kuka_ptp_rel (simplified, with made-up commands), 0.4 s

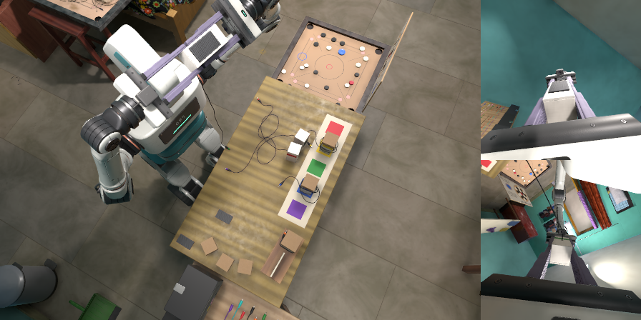R joints 134 15 -39 54 -54 78 -149, 301 34 789, 1 99 -12, -82 8 57, 48. L joints 138 44 -70 74 -13 56 14, 301 63 786, 0 -99 12, -82 7 57, 49. Torso joints 333. Base. Camera 719 -214 1416, -26 20 -95, 77 64 -7

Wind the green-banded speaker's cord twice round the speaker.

R: GRIP(38.4)
L: GRIP(83.6)
